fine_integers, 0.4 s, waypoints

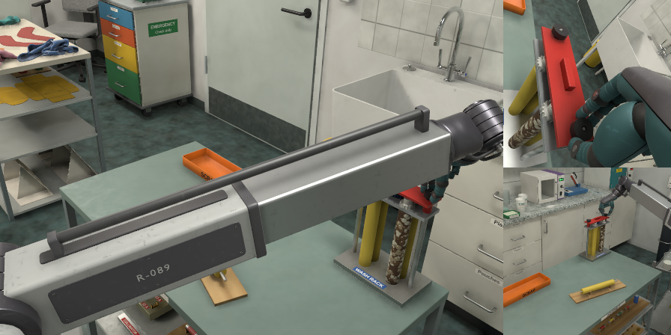R 854 77 273, 1 0 -100, 38 92 0, 21, tips 16 29 122, 24 65 123, 7 64 123, -8 28 65, -17 31 56. Base. Camera 147 -568 818, 37 79 -49, 91 -41 2
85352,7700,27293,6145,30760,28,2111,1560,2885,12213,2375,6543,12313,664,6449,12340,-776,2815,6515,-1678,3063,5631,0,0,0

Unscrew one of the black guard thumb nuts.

85349,7633,27388,11845,29035,-12,2463,1568,2710,12215,2397,6718,12327,663,6675,12348,-782,2818,6591,-1637,3064,5670,24,-14,-3
